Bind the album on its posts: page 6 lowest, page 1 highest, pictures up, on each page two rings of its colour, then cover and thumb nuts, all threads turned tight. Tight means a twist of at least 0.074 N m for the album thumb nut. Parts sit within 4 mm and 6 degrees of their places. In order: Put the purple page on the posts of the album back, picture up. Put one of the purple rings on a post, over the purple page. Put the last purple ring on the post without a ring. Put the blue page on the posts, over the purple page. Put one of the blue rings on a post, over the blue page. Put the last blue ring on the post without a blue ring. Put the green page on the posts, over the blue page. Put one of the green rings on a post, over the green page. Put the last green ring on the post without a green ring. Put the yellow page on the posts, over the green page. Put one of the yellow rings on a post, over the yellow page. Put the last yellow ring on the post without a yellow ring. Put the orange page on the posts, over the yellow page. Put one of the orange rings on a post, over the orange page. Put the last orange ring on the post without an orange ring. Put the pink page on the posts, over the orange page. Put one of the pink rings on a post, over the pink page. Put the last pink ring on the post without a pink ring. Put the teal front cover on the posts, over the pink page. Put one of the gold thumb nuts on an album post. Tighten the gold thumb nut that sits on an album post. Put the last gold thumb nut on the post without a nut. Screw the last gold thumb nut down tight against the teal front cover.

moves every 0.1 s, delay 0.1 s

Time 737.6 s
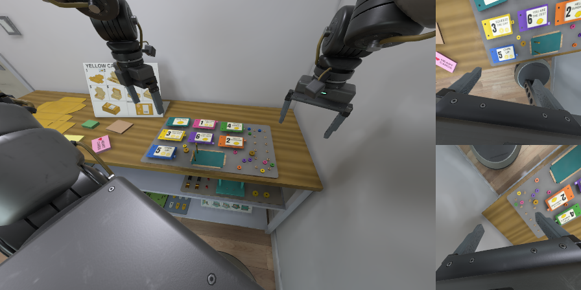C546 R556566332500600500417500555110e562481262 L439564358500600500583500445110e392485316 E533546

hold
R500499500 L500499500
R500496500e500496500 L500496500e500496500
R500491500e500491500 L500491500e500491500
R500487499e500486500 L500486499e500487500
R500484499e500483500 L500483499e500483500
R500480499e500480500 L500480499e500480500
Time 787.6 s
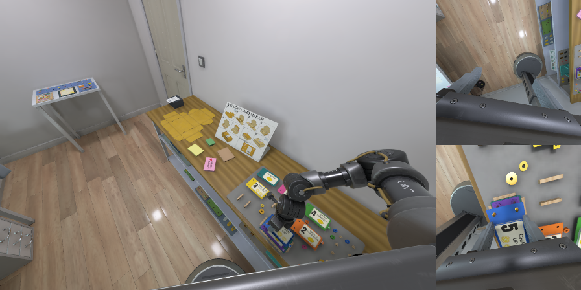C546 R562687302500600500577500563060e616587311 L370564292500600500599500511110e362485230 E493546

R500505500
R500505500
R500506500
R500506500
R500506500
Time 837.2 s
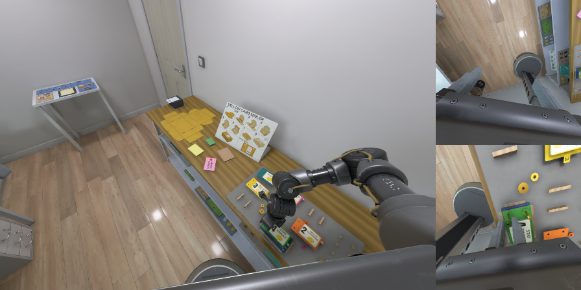C546 R553686304500600500577500564016e608590316 L370564292500600500599500511110e362485230 E493546

R500505500
R500506500
R500506500
R500505500
R500505500e499501500
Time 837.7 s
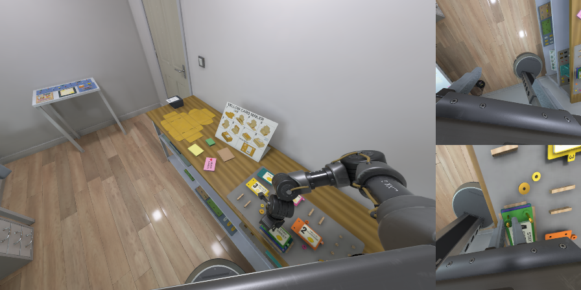C546 R553689304500600500577500564016e608592315 L370564292500600500599500511110e362485230 E493546

R500506500e499502500
R500506500e500503499
R500505500e500502499
R500505500
R500506499
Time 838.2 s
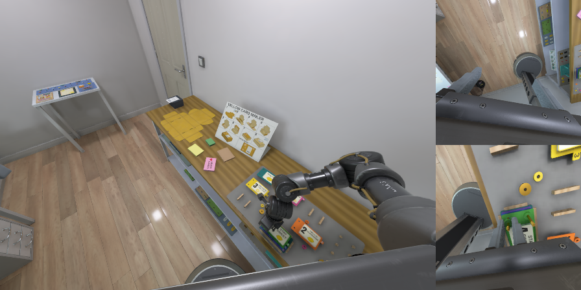C546 R553691304500600500577500564016e607593315 L370564292500600500599500511110e362485230 E493546

R500506499
R501505500
R501505500
R500506500
R500506500500500500510
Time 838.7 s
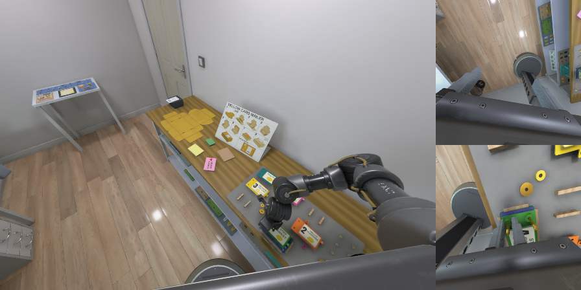C546 R553695304500600500577500564016e607595314 L370564292500600500599500511110e362485230 E493546

R500504500500500500507
hold
hold
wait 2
R500487500
R500473500
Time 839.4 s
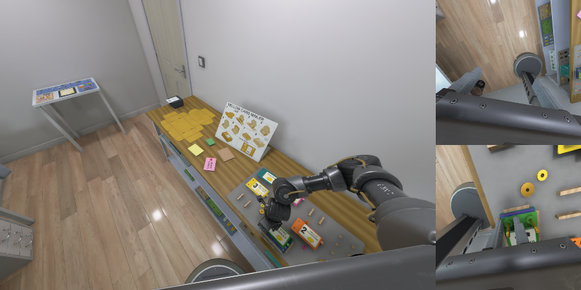C546 R553695304500600500577500564023e607595314 L370564292500600500599500511110e362485230 E493546

R500462501
R500459504500500500540
R499465517500500500540
R498477531500500500540
R497492545500500500540e496482510
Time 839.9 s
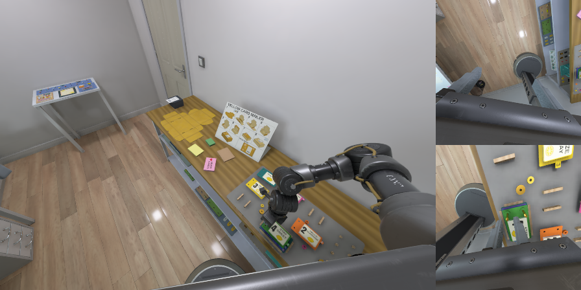C546 R553677308500600500577500564031e609583319 L370564292500600500599500511110e362485230 E493546

R497502553500500500532
R497509557
R497512556
R497514555500501500500
R497515555
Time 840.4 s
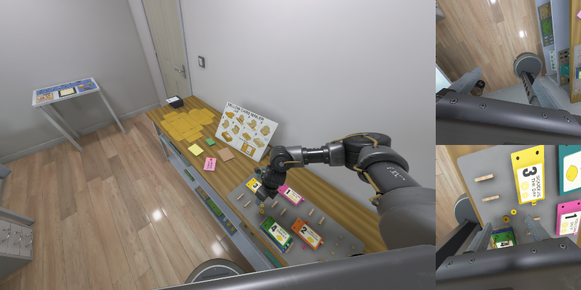C546 R552680336500600500577500564070e602581324 L370564292500600500599500511110e362485230 E493546

R497518552
R497520546
R498522533
R499520520
R500513508
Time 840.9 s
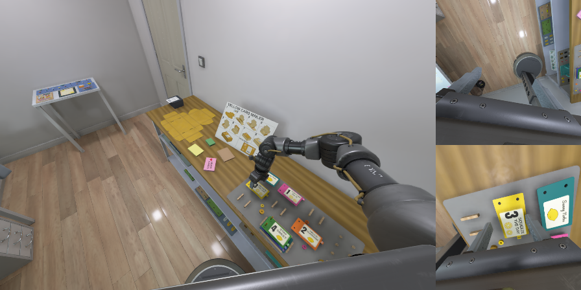C546 R551690359500600499577501564070e589586327 L371564292500600500599500511110e362485230 E493546

hold
hold
hold
R500507499
R500513499
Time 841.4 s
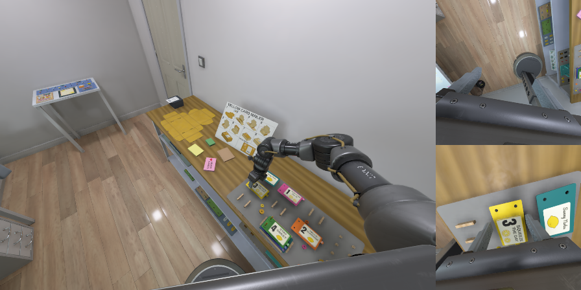C546 R551692360500600500577500564070e588587328 L370564292500600500599500511110e362485230 E493546

R500514499
R500510500
R500506500500499500500
R500502500
hold
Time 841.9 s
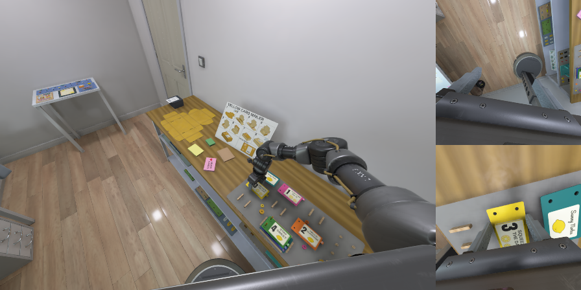C546 R551697360500600500577500564070e586590327 L370564292500600500599500511110e362485230 E493546

R500499500500500500488
hold
R500500500
hold
hold
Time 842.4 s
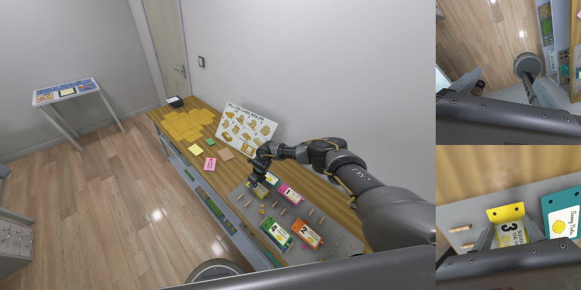C546 R551697360500600500577500564060e586590327 L370564292500600500599500511110e362485230 E493546

hold
R500490500
R501478498
R502465493
R503459485e525473501
R505460474e528474498
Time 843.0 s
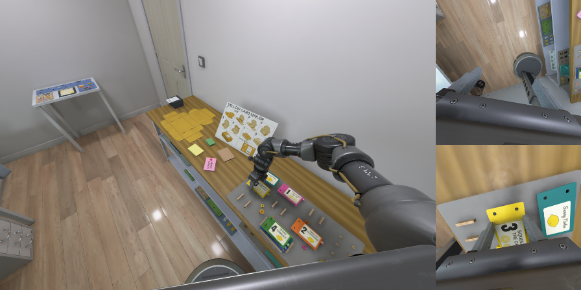C546 R551687358500600500577500564060e593582327 L370564292500600500599500511110e362485230 E493546

R508467462
R510479453
R511490449
R510497447
R511500445
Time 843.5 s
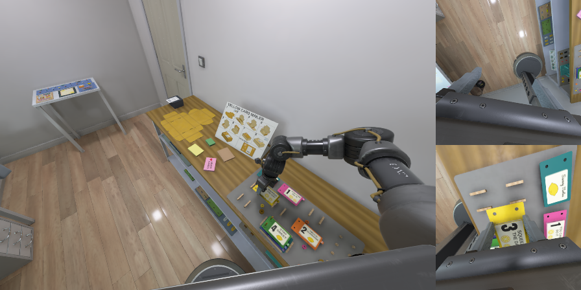C546 R555674336500600500577500564060e608577321 L370564292500600500599500511110e362485230 E493546

R510502446
R510504447e515507487
R510507451
R509511457
R506515469
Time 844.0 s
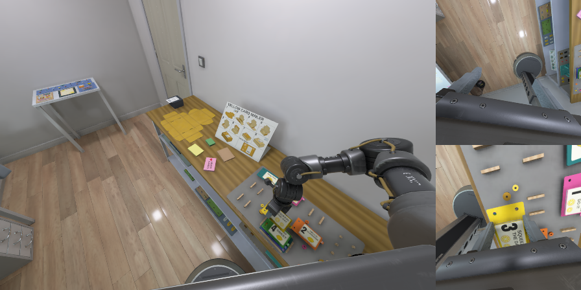C546 R560676309500600500577500564060e616582314 L370564292500600500599500511110e362485230 E493546

R504515482
R501510493
hold
hold
hold
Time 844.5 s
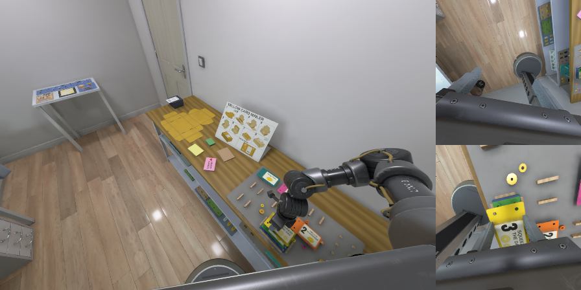C546 R561681302500600500577500564060e617586311 L370564292500600500599500511110e362485230 E493546

hold
R501501500
R501503500
R501504500
R500504500
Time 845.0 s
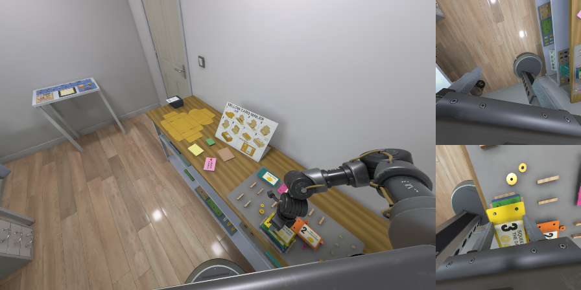C546 R562682302500600500577500564060e617586311 L370564292500600500599500511110e362485230 E493546

R500503500
R500503500
R500504500
R500505499
R500506499
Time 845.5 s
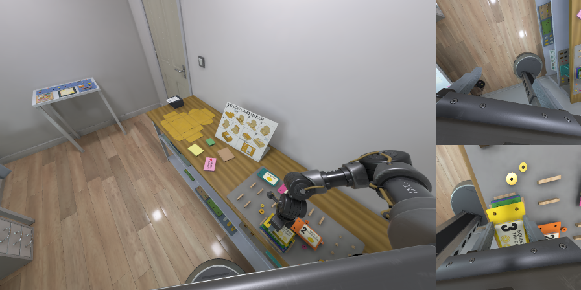C546 R562685302500600500577500564060e617587310 L370564292500600500599500511110e362485230 E493546

R500506500
R500505500
R500505500
R500505500
R500505500
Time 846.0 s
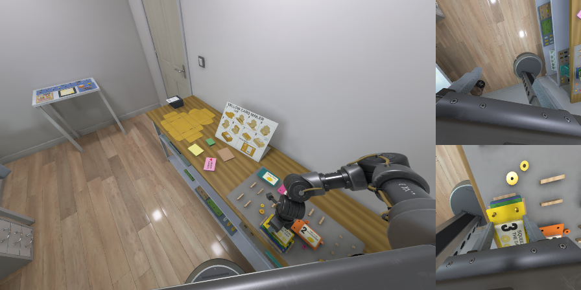C546 R562688302500600500577500564060e617589310 L370564292500600500599500511110e362485230 E493546

R500505500
R500506500
R500505500
R500505500
R500505500
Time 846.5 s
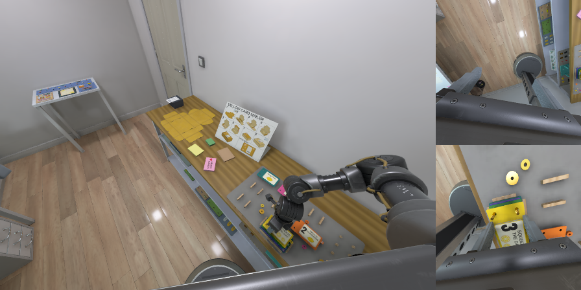C546 R562690302500600500577500564060e616591309 L370564292500600500599500511110e362485230 E493546

R500505500
R500505500
R500505499500501500508
R500504499
hold
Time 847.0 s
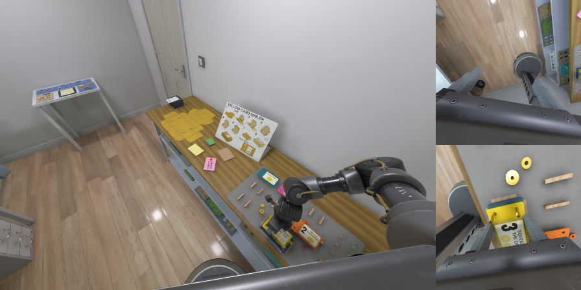C546 R562693302500600500577500564068e616592308 L370564292500600500599500511110e362485230 E493546

hold
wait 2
R500488500
R500476501
R500467502
R499467505500502500460e500477512
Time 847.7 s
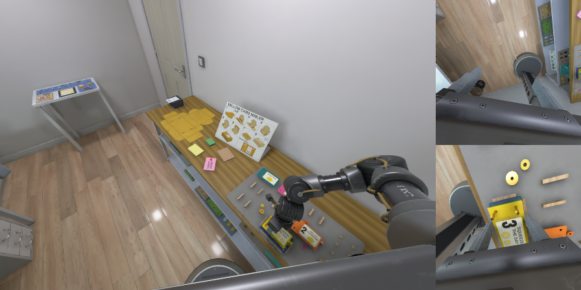C546 R562687302500600500577500564068e617588310 L370564292500600500599500511110e362485230 E493546

R497476517500505500460e496481512
R495490531500508499461e492488512
R493503542500513499500e488497511
R491513548500516500500e485501511
R492523545500516500500
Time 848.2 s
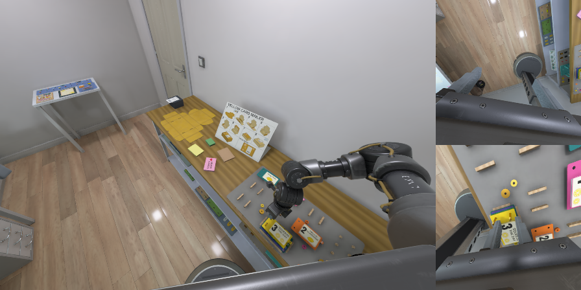C546 R559680317500600500586500551026e613583316 L370564292500600500599500511110e362485230 E493546

R494529537500514500500
R496529522500510500500
R498524510501506500500
R500514503
hold
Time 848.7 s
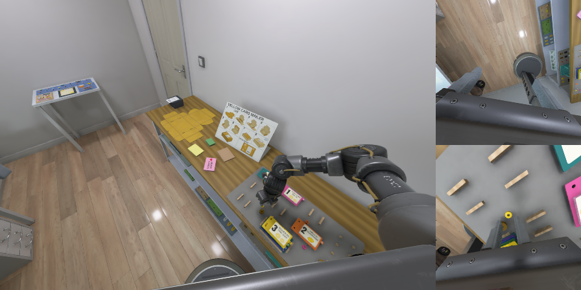C546 R557693330500600500594500534026e606590317 L370565292500600500599500511110e362485230 E493546

hold
hold
R500505499
R500511499
R500515499
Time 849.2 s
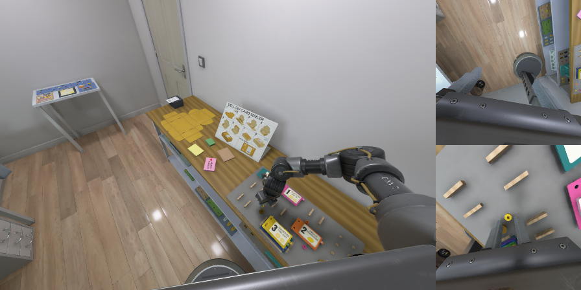C546 R557695330500600500594500534026e606591317 L370564292500600500599500511110e362485230 E493546

R500515499
R499513500
R500509500
hold
hold
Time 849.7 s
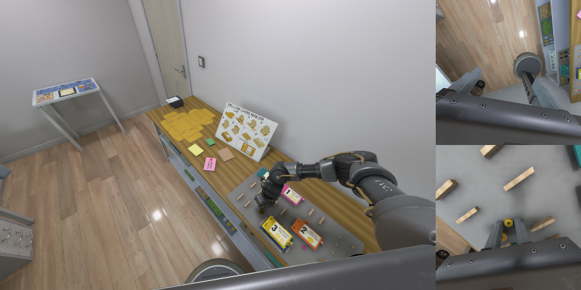C546 R557701330500600500594500534026e604594316 L370564292500600500599500511110e362485230 E493546

hold
R500500500500500500486
hold
hold
hold
hold
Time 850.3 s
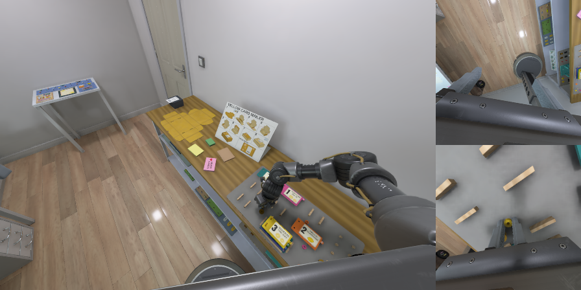C546 R557701330500600500594500534016e604594316 L370564292500600500599500511110e362485230 E493546

R500500500500500500494
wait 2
R500491500500499500500
R501480498500497500500
R502469492500493500500
R504463484500489500500
R507463475499485500500
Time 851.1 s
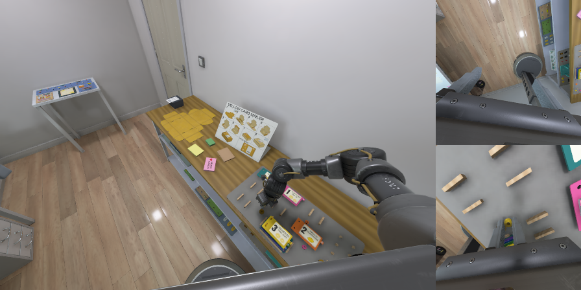C546 R558688325500600501589499545016e609588316 L370565292500600500599500511110e362485230 E493546

R509468468499483500500e518480497
R509477466499485500500e516486495
R508487470500489500500e512493494
R506500480500493500500e507501494
R503508489499495500500e503506495
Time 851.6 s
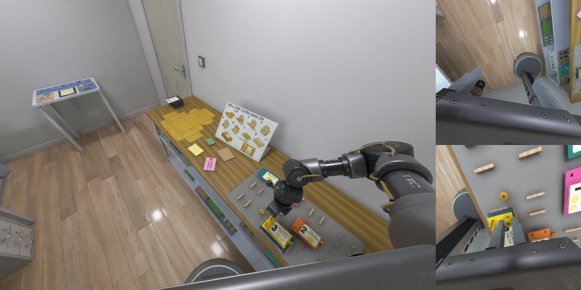C546 R562680312500600501578500562016e616582314 L370564292500600500599500511110e362485230 E493546

R501508495
R500503499
R500501500
hold
hold
R501502500
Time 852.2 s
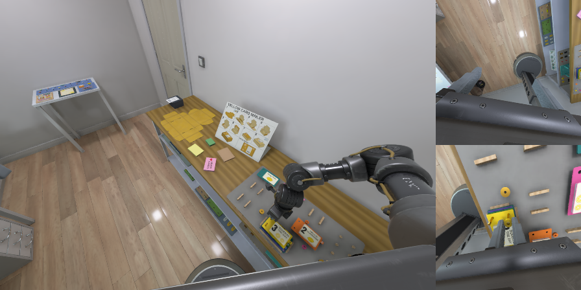C546 R562682311500600500577500564016e616583313 L370564292500600500599500511110e362485230 E493546

R501503500
R500504500
R500504500
R500504499
R500503499
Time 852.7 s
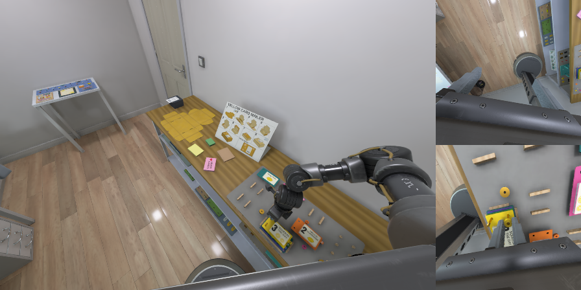C546 R562684311500600500577500564016e616585312 L370564292500600500599500511110e362485230 E493546

R500504500
R500505500
R500506500
R500506500
R499506500
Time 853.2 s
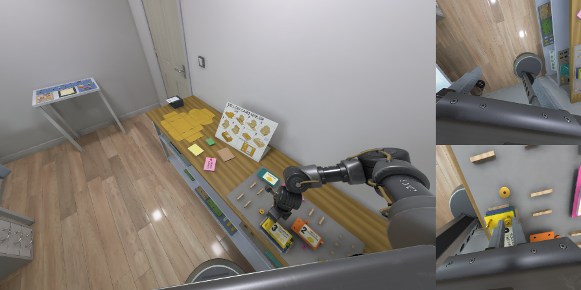C546 R562687311500600500577500564016e616586312 L370564292500600500599500511110e362485230 E493546

R499506500
R500500500
hold
hold
hold
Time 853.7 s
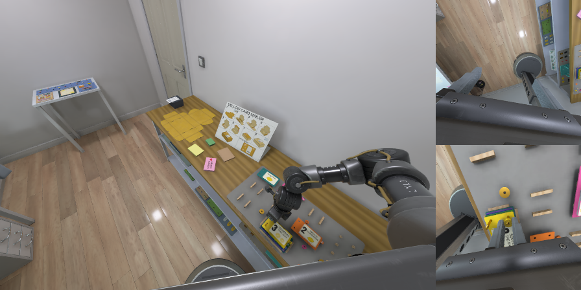C546 R562686310500600499577500564016e616586312 L370564292500600500599500511110e362485230 E493546

hold
hold
hold
R499502500
R499504501
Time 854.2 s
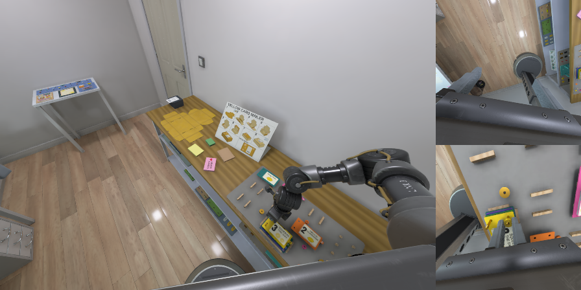C546 R562687311500600500577500564016e616586312 L370564292500600500599500511110e362485230 E493546

R500505501
R500505500
R500505500
R500505500
R500505500
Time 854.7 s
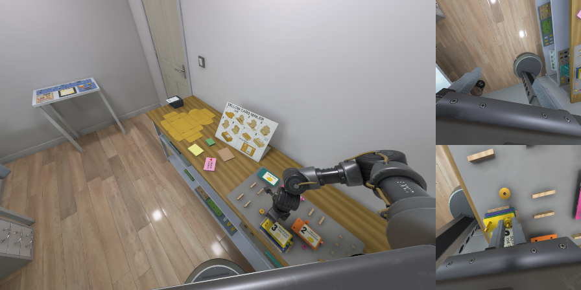C546 R562690311500600500577500564016e615588311 L370564292500600500599500511110e362485230 E493546

R500505500
R500505500
R500505500
R500505500
R500505500501500500510
